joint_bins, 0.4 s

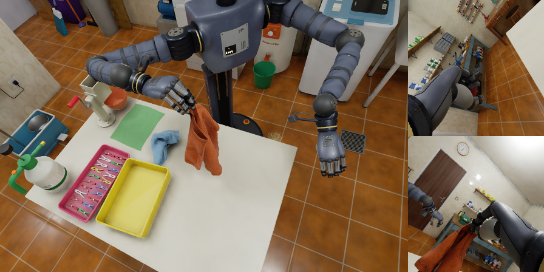R joints 97 100 -70 121 137 -34 -30, 449 -310 1357, 57 48 -67, 50 44 74, 0, tips 15 43 123, 22 48 125, 7 51 126, -13 47 121, -27 49 110. L joints 84 25 -89 82 42 -47 38, 708 38 1072, 37 6 -93, -79 55 -28, 23, tips 15 -28 125, 21 -66 125, 4 -66 125, -12 -66 122, -28 -68 109. Torso joints 777. Base. Camera 892 -395 1879, -53 12 -84, 40 91 -12

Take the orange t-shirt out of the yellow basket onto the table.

127 121 128 126 128 129 127 0 128 128 128 128 128 128 128 128 128 128 128 128 128 128 128 128 124 128 125 128 128 127 63 128 128 128 128 128 128 128 128 128 128 128 128 128 128 128 128 128 128 122
